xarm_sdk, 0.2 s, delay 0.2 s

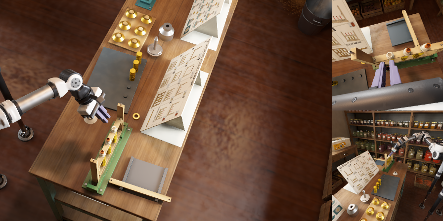R 752 -9 1018, 57 -1 -82, -1 -100 1, 11. Base. Camera 1050 -661 2404, -6 49 -87, 94 32 12
arm.set_servo_cartesian([752.1, -9.3, 1018.1, 179.6, -34.6, -0.5])
arm.set_gripper_position(83)
base.move(0.0, 0.0, 0.0)

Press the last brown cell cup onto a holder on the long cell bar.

arm.set_servo_cartesian([791.0, -17.7, 1009.2, 179.6, -35.2, -0.5])
arm.set_gripper_position(2)
